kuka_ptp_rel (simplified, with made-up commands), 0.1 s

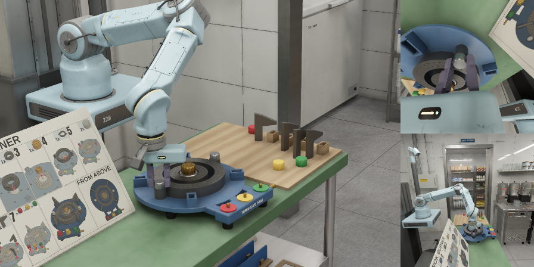R joints -6 73 -62 91 50 75 139, 565 -266 78, 0 0 -100, -82 -57 0, 24. Torso joints 538. Base. Camera 1540 -1277 746, -59 72 -37, 78 62 -4

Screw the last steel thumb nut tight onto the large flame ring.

PTP_REL {A1 -0.26, A2 0.37, A3 -0.56, A4 0.13, A5 0.33, A6 0.57, A7 3.05}
GRIP(0.0)
